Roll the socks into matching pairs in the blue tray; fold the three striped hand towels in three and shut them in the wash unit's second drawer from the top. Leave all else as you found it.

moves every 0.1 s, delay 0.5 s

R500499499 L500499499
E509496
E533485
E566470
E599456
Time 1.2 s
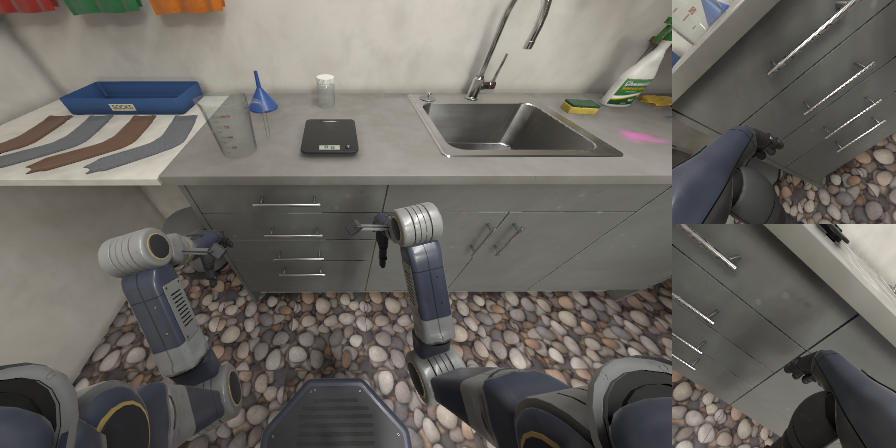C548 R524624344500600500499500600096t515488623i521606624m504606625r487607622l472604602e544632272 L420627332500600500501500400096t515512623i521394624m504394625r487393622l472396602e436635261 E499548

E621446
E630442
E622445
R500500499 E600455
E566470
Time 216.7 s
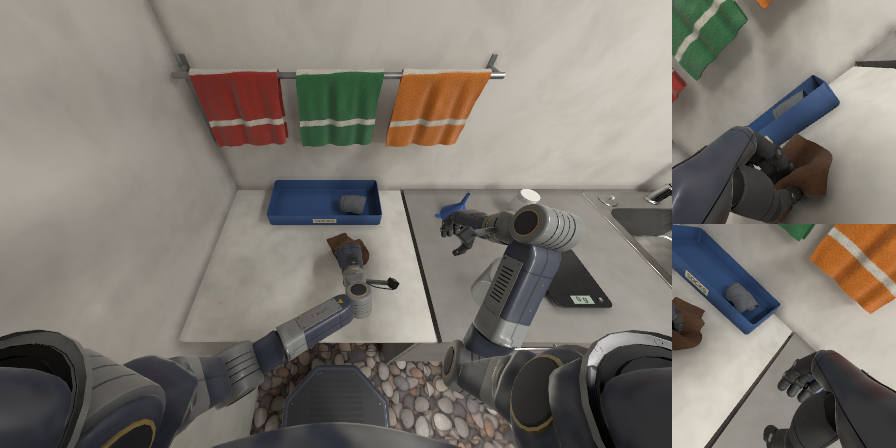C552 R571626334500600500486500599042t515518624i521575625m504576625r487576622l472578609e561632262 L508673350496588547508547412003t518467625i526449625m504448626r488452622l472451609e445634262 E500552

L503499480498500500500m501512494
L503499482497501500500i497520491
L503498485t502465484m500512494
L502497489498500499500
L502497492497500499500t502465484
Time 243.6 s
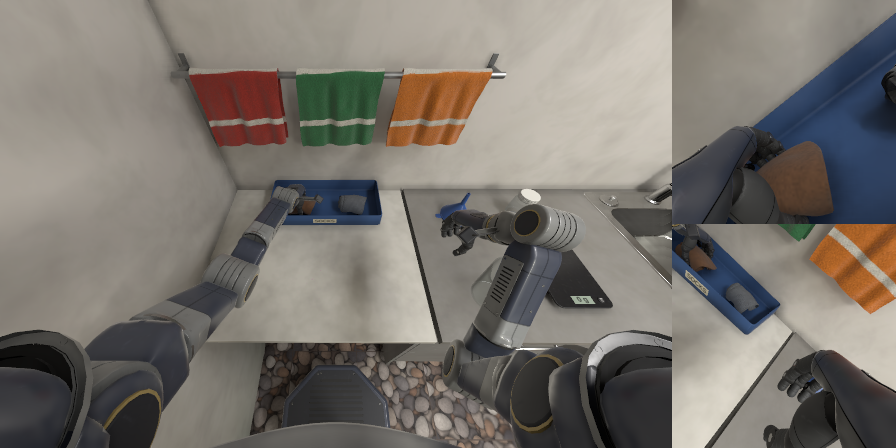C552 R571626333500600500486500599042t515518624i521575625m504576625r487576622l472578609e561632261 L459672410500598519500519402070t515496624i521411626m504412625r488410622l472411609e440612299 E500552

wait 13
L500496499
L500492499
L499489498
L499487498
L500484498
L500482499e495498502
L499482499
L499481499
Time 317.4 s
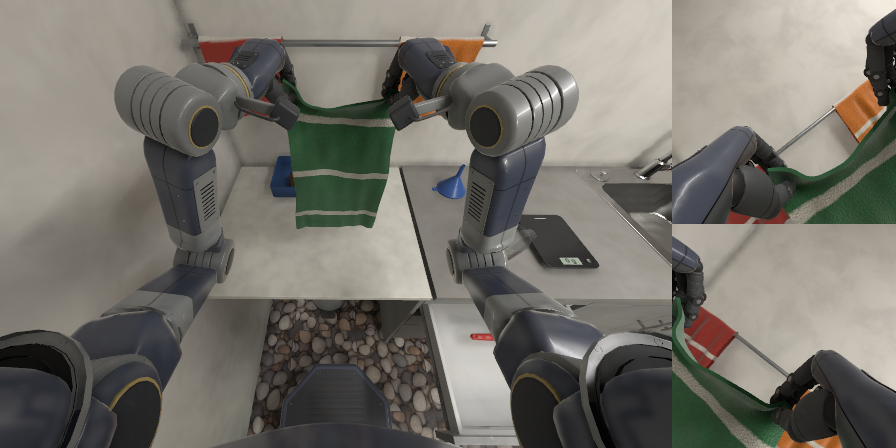C552 R520546362479571568479429568000t514539624i523551626m505551625r488547622l472549609e563601306 L474546362521571568479571432000t516458622i516444626m504447624r488451622l472449609e430601307 E500552

hold
R500499505 L500500505
R500500512499500500500 L500501512499500500500
R500500519 L499502520
R500501525499501499500 L499503524499499501500
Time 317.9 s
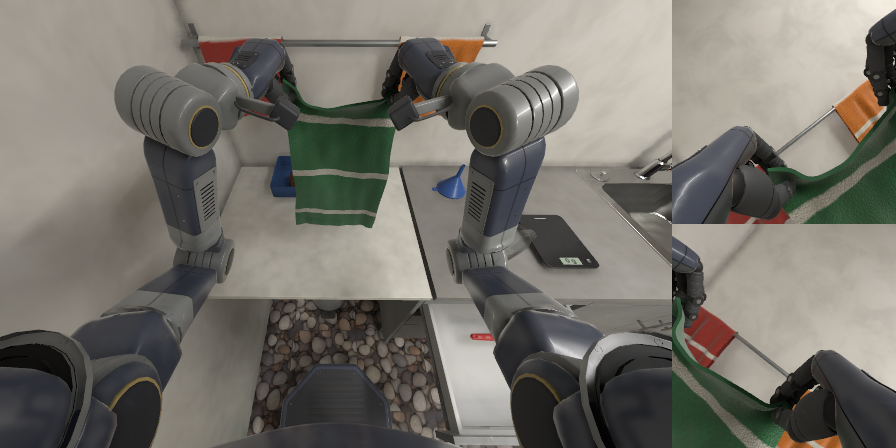C552 R520546362479571568479429568000t514539624i523551626m505551625r488547622l472549609e563601306 L474546362521571568479571432000t516458622i516444626m504447624r488451622l472449609e430601307 E500552

R500502527498501499500 L499504526498499501500
R501502526498501499500 L500504527498499500500
R501503525498501500500 L500505525498499500500
R501504524498501500500 L499506523498499501500
R501505522498501499500 L499506522498499501500
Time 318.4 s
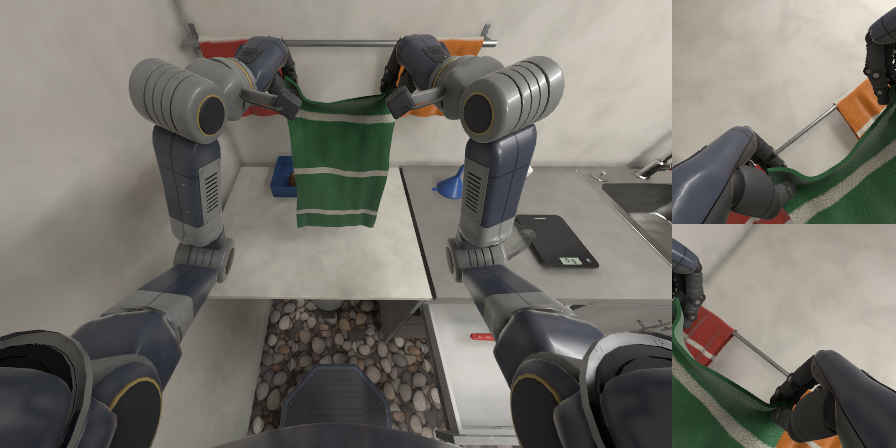C552 R520547370480572566479431569000t514539624i523551626m505551625r488547622l472549609e563600307 L474547370520572566479569431000t516458622i516444626m504447624r488451622l472449609e430600307 E500552

R500506520499501499500 L499507520
R500506518499501500500 L500507518499499500500
R500506516498501500500 L500508516498499501500
R501507514498501499500 L500508514498499501500
R501508512498501499500 L500508512498499500500
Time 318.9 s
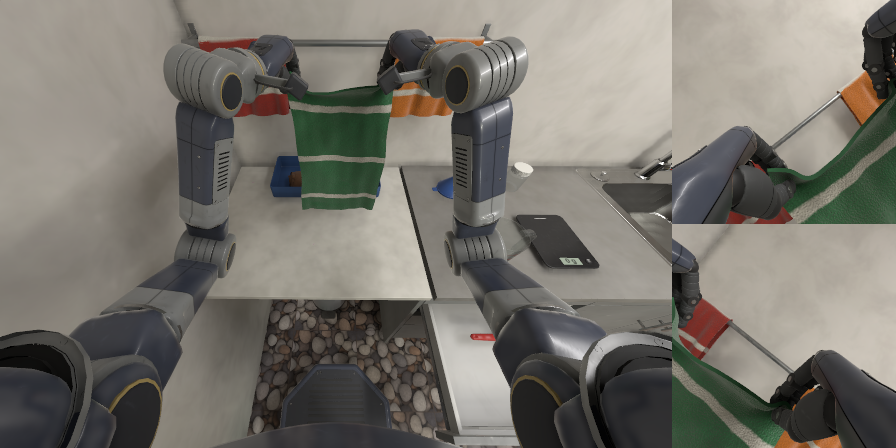C552 R520549383482575563479434572000t514539624i523551626m505551625r488547622l472549609e562597308 L473551383518575563480566428000t516458622i516444626m504447624r488451622l472449609e431598308 E500552

R501508510498501499500 L500509510498499500500
R500508508498501499500 L499510508498499501500
R500508505498501500500 L499510505498499501500
R499509503498501500500 L500509503498499501500
R499509501498501499500 L500510501498500501500
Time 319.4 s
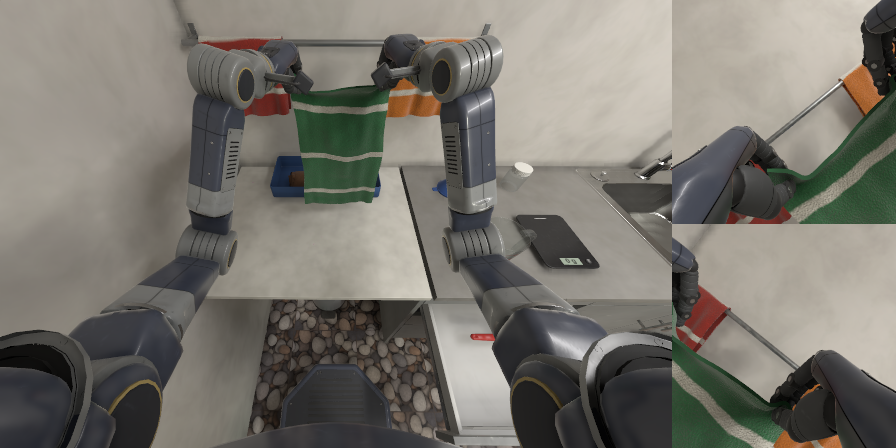C552 R521554394484578560480438575000t514539624i523551626m505551625r488547622l472549609e560595310 L473556394516578560480563425000t516458622i516444626m504447624r488451622l472449609e432597309 E500552

R500509499498500499500 L500511499498500500500
R500511498498500500500 L500512498498500500500
R500513497498500500500 L500513497498500501500
R500514495498500499500 L500514495498500501500
R500515494498500499500 L500515494498500501500
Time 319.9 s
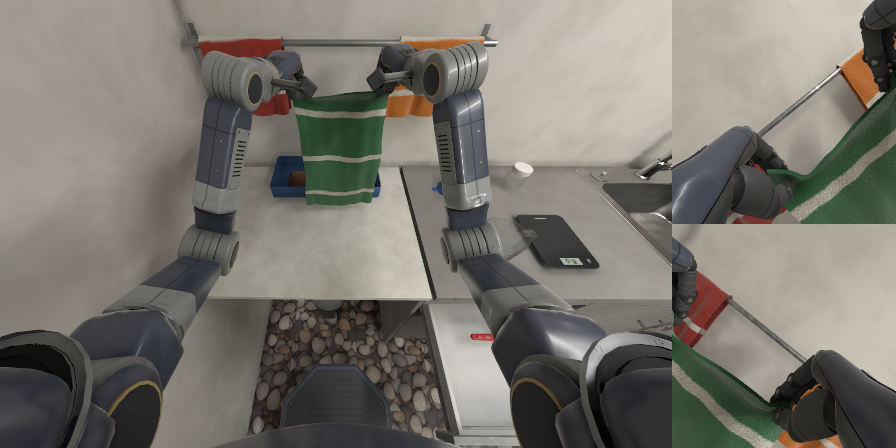C553 R521558397486581557480441578000t514539624i523551626m505551625r488547622l472549609e560595310 L473561397514580558480559422000t516458622i516444626m504447624r488451622l472449609e433597309 E500552

R500516493498500500500e504509494 L500516493498500500500
R500517492498500500500 L499516492498500500500e496508493
R500518489497500500500 L499518490497499500500
R500519486497500500500 L500519486497499500500
R500520482497501500500 L500520481497500500500
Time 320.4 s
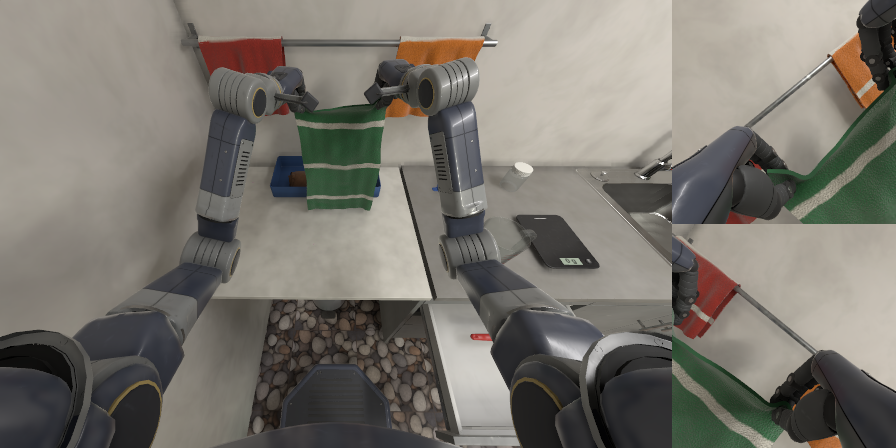C552 R521567396487583554480444581000t514539624i523551626m505551625r488547622l472549609e560600307 L473570396513583554479556420000t516458622i516444626m504447624r488451622l472449609e433602306 E500552

R500521478497501500500 L500520478497500500500
R500522474497500500500 L500522474497500500500
R500523472497500500500 L500523472497500500500
R500523470497500500500 L500523470497500500500
R500523469497500499500 L500523469497500500500
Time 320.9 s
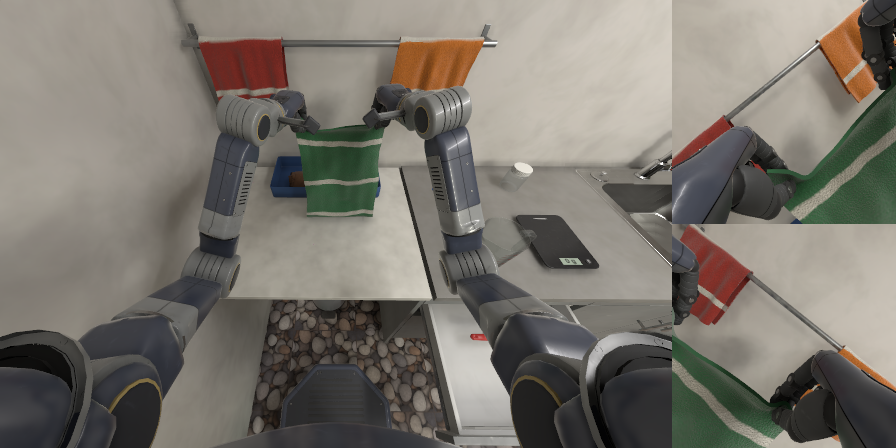C553 R521578390487586550480448583000t514539624i523551626m505551625r488547622l472549609e561607301 L473581390513586550480552417000t516458622i516444626m504447624r488451622l472449609e432609300 E500552

R500523469497500500500 L500524469497499500500
R500524469497500500500 L500524470497499500500
R500524470497500500500 L500523470497500501500
R499523471497501500500 L500523471497500501500
R499522473496501500500 L500523473496500500500
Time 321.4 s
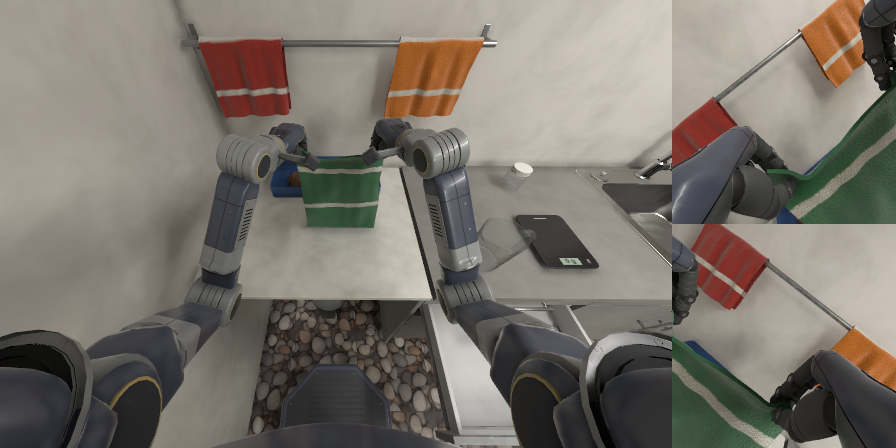C552 R521589376487588546481452586000t514539624i523551626m505551625r488547622l472549609e561617292 L473592376513588546480548415000t516458622i516444626m504447624r488451622l472449609e432618291 E500552

R500522475495500499500 L500522475495500500500
R500522476495500499500 L500522475495500500500
R500522475495500500500 L500522475495500500500
R500522474495500500500 L500522475495500500500
R500522475495500500500 L500522475495500500500
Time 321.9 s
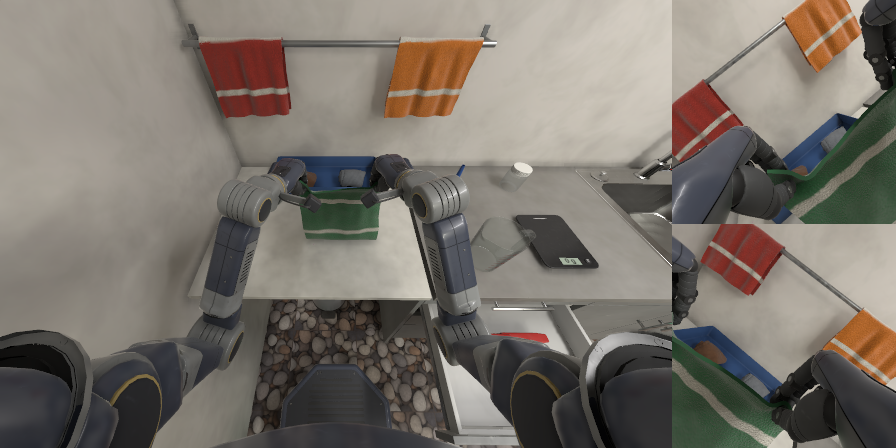C552 R520603360487590542482457588000t514539624i523551626m505551625r488547622l472549609e559628276 L473606361513590542481543412000t516458622i516444626m504447624r488451622l472449609e433629275 E500552

R500522475495500500500 L500522475495500500500
R500522475495500500500 L500522475495500500500
R500521475495500500500 L500522475495500500500
R500521476494500500500 L500521476495500500500
R500520477495500500500 L500520477495500500500
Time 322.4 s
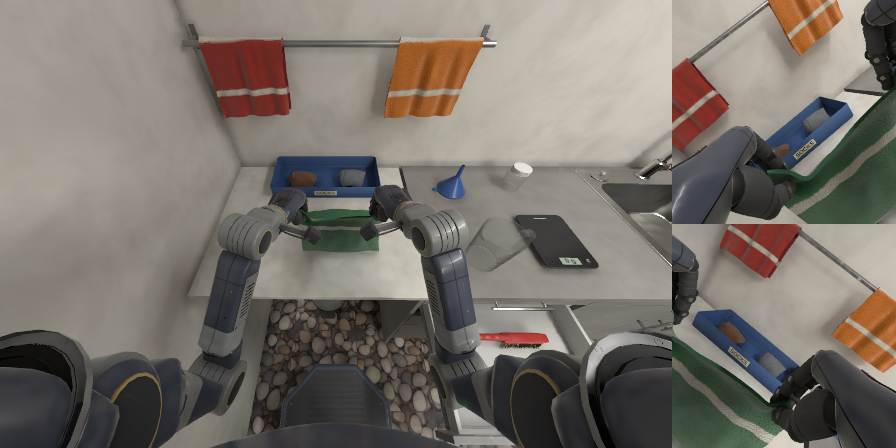C552 R521615347488593534482465592000t514539624i523551626m505551625r488547622l472549609e555634260 L473618347513593533481535408000t516458622i516444625m504447624r488451622l472449609e436634258 E500552

R500518480496500500500 L500518480496500500500
R500514484497500500500 L500513484497500500500
R500509488498500500500 L500509488498500500500
R500505494 L500505494
hold
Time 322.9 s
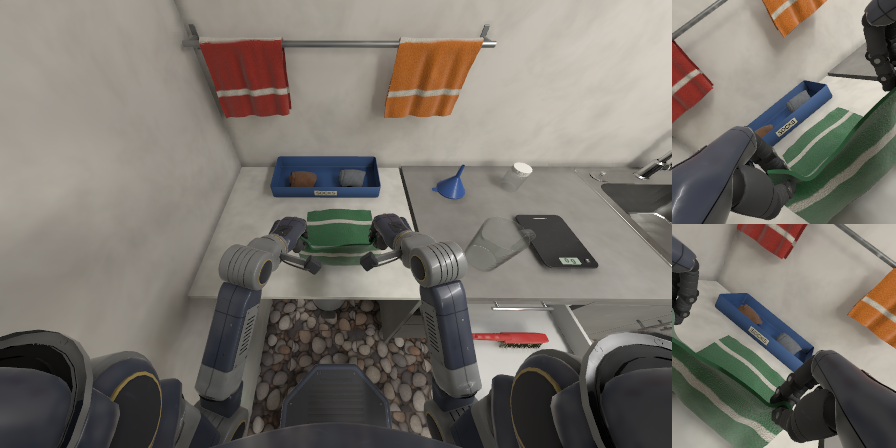C552 R521628332487596524482474595000t514539624i523551626m505551625r488547622l472549609e548635238 L473631333513596524481526405000t516458622i516444625m504447624r488451622l472449609e442635236 E500552

hold
R500499499 L500500499
hold
hold
hold
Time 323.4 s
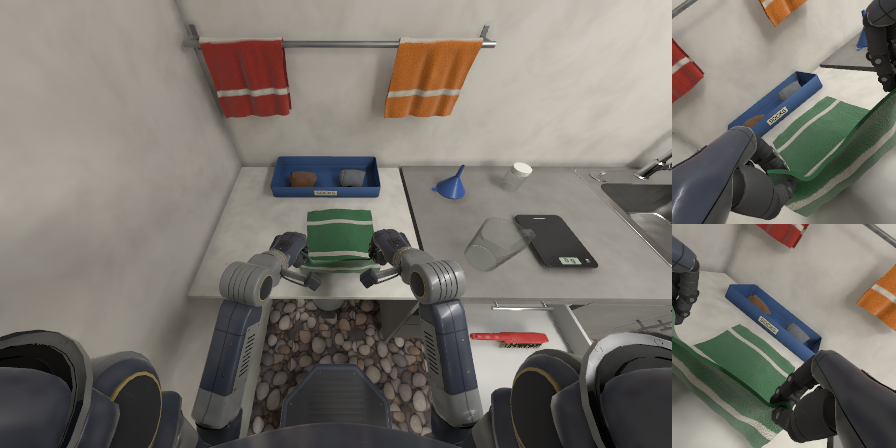C552 R521633328487597521482477596000t514539624i523551626m505551625r488547622l472549609e545634231 L473636328513597521482523405000t516458622i516444625m504447624r488451622l472449609e444634229 E500552

hold
R500503503497500500500 L500503503497500501500
R500507508494500499500 L500506507494500501500
R501511513492500499500 L501509512492500501500
R501513516490500500500 L502512515490500500500
R501515518489500500500 L502514516489500501500
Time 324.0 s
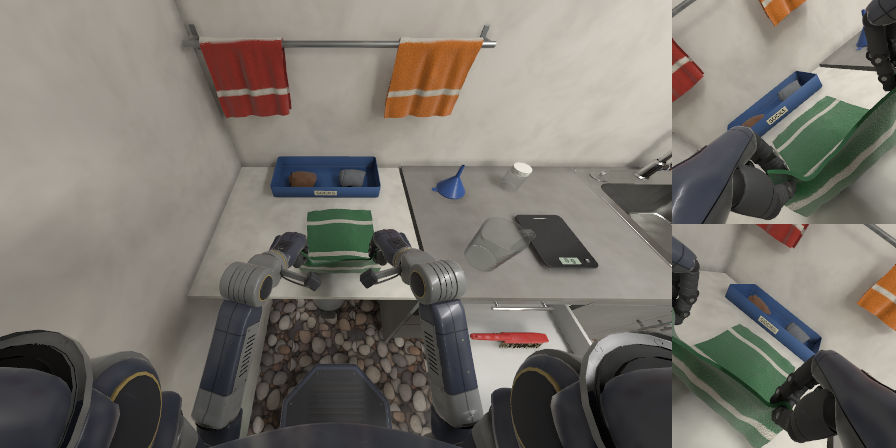C552 R521633327487597521482477596000t514539624i523551626m505551625r488547622l472549609e545634230 L473636328513597521482523404000t516458622i516444625m504447624r488451622l472449609e444634229 E500552

R501516518488500499500 L501514516488500501500
R501516517488500499500 L501514515488500501500
R500515517488500499500e514495536 L500514514488500501500
R500515516490500499500 L500514513490500501500
R501515516492500499500 L500513514492500500500e492495525
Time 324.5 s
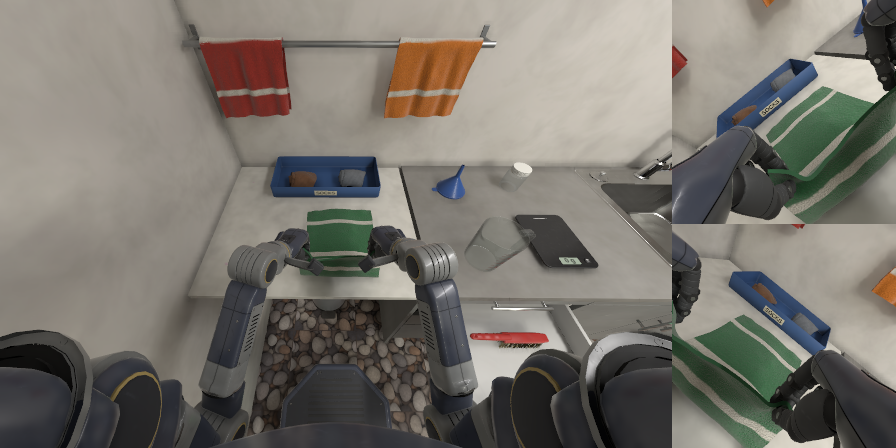C552 R521638332488599509482489598000t514539624i523551626m505551625r488547622l472549609e549636242 L473640332512599509481511402000t516458622i516444625m504447624r488451622l472449609e441636241 E500552

R500515514492500500500 L500513513492500500500
R500515513492500500500 L499513512492500501500
R499515512493499499500 L500513510493500501500
R500514512494499499500 L500513509493500501500
R500514510495500500500 L500512508495501500500
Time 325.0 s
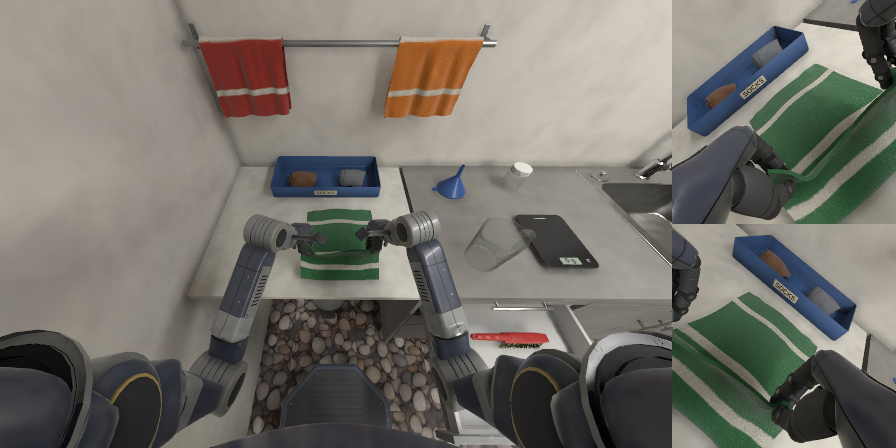C552 R521647341490599487482511598000t514539624i523551626m505551625r488547622l472549609e556633261 L474649340510599487481489402000t516458622i516444625m504447623r488451622l472449609e436634259 E500552

R500513507496500500500 L500511507497501500500
R500511505497500499500 L500510505497500500500
R500509504 L500509504498500501500
R500507503499499500500 L500506502499500501500
R500505501 L500504501499500500500
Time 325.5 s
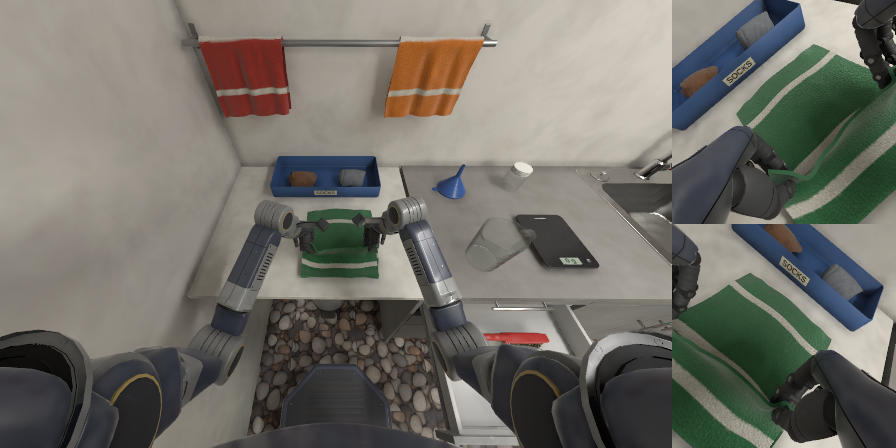C552 R521655349491596472481526595000t514539624i523551626m505551625r488547622l472549609e558630272 L474656346509596472481474405000t516458622i516444625m504447623r488451622l472449609e434631270 E500552

R500502500 L500502500
hold
hold
hold
hold
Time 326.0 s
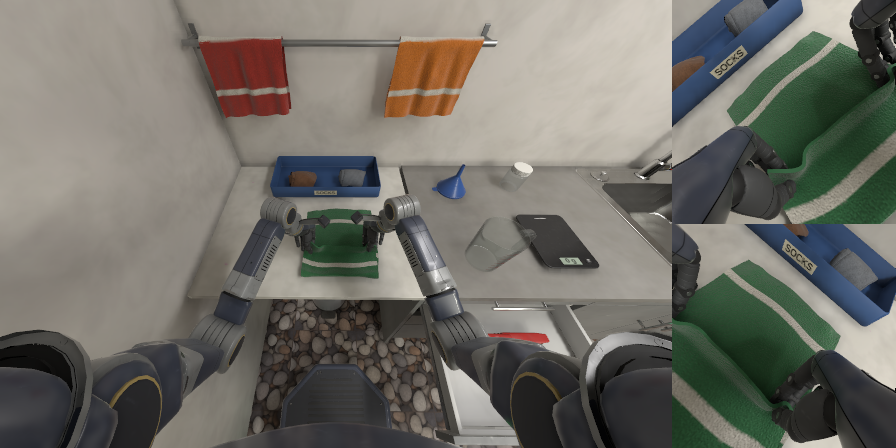C552 R521661352492594467481531593000t514539624i523551626m505551625r488547622l472549609e558628275 L474661349508594467481469407000t516458622i516444625m504447623r488451622l472449609e434629274 E500552

R500500501t504527488i497485494m499494497r500502500l499502500 L500500500t502479490i503517493m501503498r500498500l500498501
R500500503t503509495i498500498m499506499r499510501l497510501 L500499501t500496498i504504498m500494501r500493500l497490501
R500499503t501489500i498515500m499514500r499521501l499519501 L500499502t499515502i504489500m500484502r500482500l499481501
R500498503t501481501i497521501m500518501r500522501l500520500 L500499503t498522502i503483500m500486501r500478501l500481500
R500498503t502477502i498517500m500514501r501513499 L500498503t498523502i502483500m500486501r500485500l501489499
R500498502t500488500i498512499m500510500r501508499l501507499 L500498502t499511501i501491500r500492499l502493499
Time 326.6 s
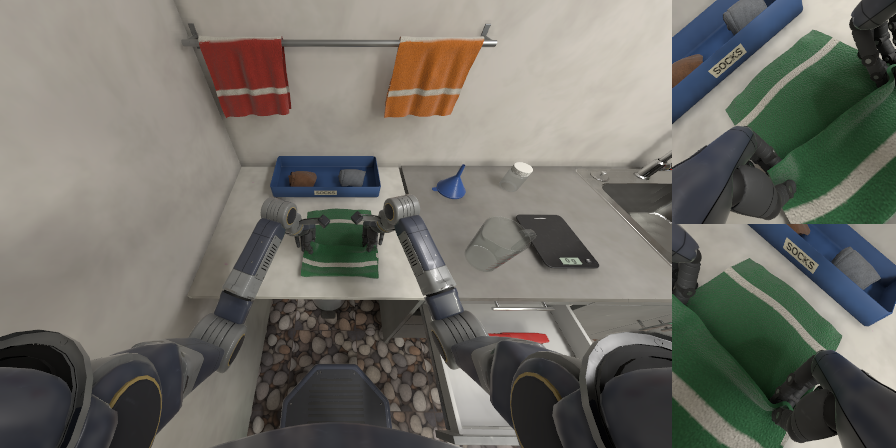C552 R521662352492594467481531593000t514539624i524550626m505551625r488547622l472549609e558628276 L474662349508594466481468407000t516458622i517444625m504447623r488450622l472448609e434629274 E500552

R500498501t500496500i499505499r500505499l502505499 L500498501i500498500
R500497501 L500497501
R500497502t500501500r500501500 L500497502m500498500
R500497502l500501500 L500497503m500499500
R500497503 L500497503
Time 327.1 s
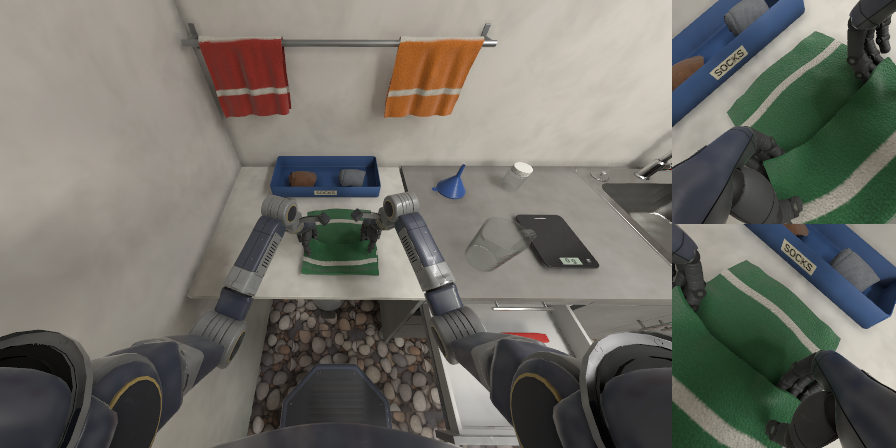C552 R521662354492594467480531593036t515520624i521571625m504570625r488571622l471572610e558627277 L474662351508594466481468407038t515480625i522426625m504428625r488428622l472427609e434628276 E500552

R500497504 L500497503m500501500
R500497504 L500497504
R500497505 L500497505
R500497507 L500497507
R500497507 L500497507
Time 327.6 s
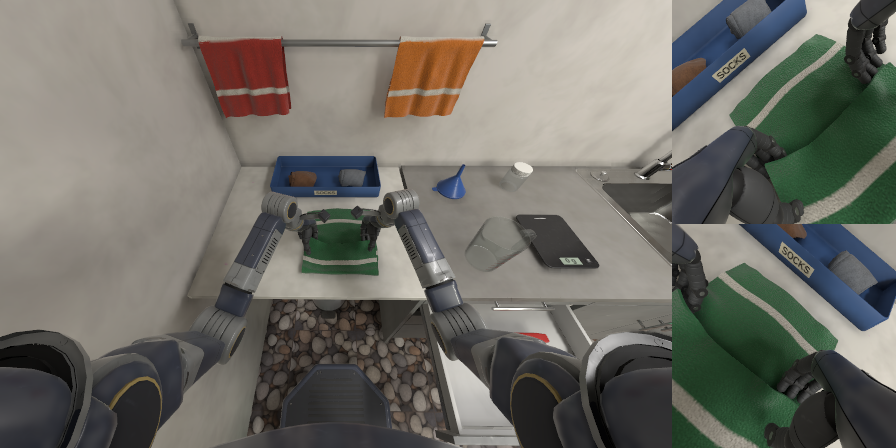C552 R521661356492594467480531593038t515520624i521573625m504573625r488574622l473575609e558627279 L474660353508594466481468407039t515480625i521427625m504426625r487426621l473425609e434628277 E500552

R500498504 L500498504
hold
hold
hold
hold
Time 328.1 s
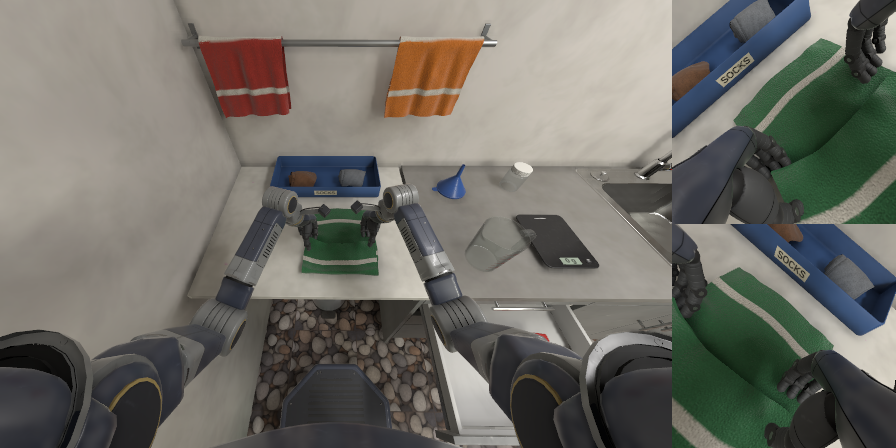C552 R521659359492594466480532593038t515520624i521573625m504573625r488574622l473576609e558625282 L474659356508594466481468407039t515480625i521427625m504427625r487426621l473425609e434626280 E500552

R500496503501501500500 L499497504501500500500
R500493507502502500500 L499493510503499500500
R501491511504502499500 L499490516505498500500
R501490514506502499500 L499490520505498501500
R500490518507503500500 L499490522506497501500
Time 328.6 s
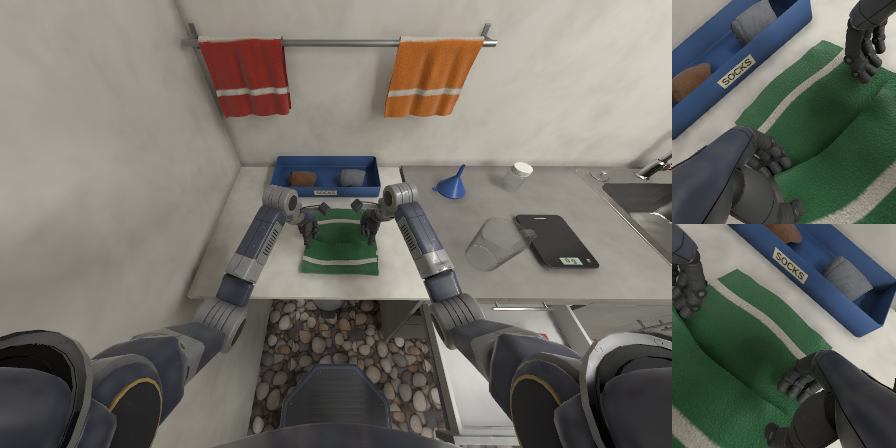C552 R521659360492594467480531593038t515520624i521573625m504573625r488574622l473576609e558624283 L474659357508594466481468407039t515480625i521427625m504427625r487426621l473425609e434625282 E500552

R500492519507503500500 L500492523507497500500
R500494520507503499500 L500494524507497500500
R501496520507503499500 L499496524508497501500
R501499520508503499500 L499500523508497501500
R500502521508503500500 L500502522508497501500
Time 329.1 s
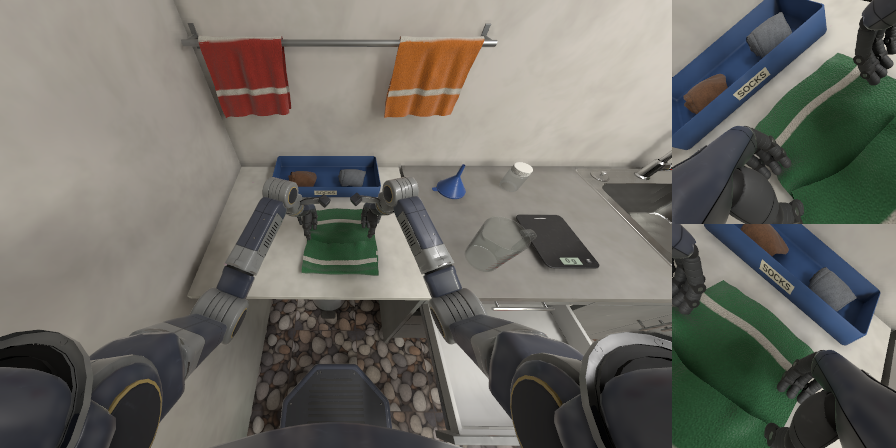C552 R522655367492596473484525596038t515520624i521573625m504573625r488574622l473576609e558623285 L473655365508596473484475405039t515480625i521427625m504427625r487426621l473425609e434623285 E500552

R499505521508502500500 L501504521508497500500
R500507521508502499500 L500507521508497500500
R500509520507503499500 L500509520508497501500
R500509518507503499500 L500509517507498501500
R500508514506502500500 L500508512505499500500
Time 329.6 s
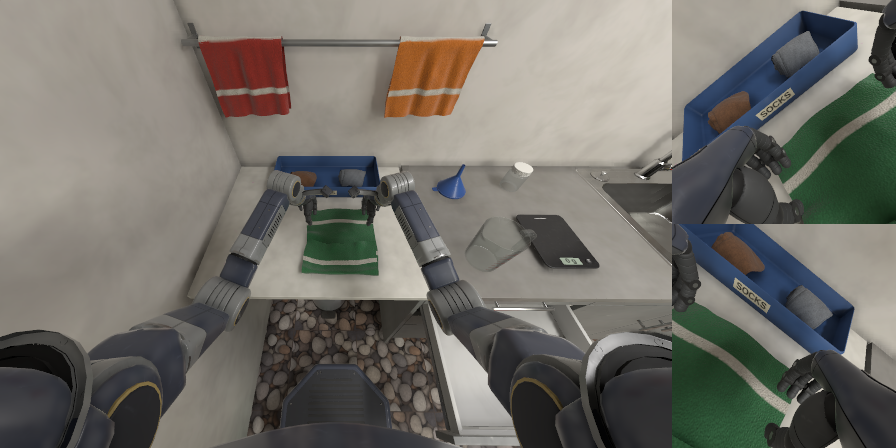C552 R522654380491599488490511599038t515520624i521573625m504574625r488574622l473576609e557620289 L473654381508599488490489401039t515480625i521427625m504427625r487426621l473424609e436619291 E500552

R500506509504501500500 L499506508504499500500
L500503504
R500500500
hold
hold
